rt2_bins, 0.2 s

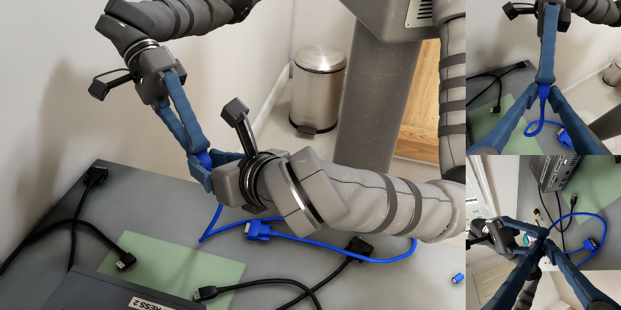R 481 317 199, -33 82 -47, 18 -44 -88, 3. L 470 345 185, 30 -84 -46, -95 -32 -3, 19. Camera 561 919 664, -17 -76 -62, -98 22 0

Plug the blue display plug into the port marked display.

0 128 128 128 128 128 128 199 128 128 128 128 128 128 255
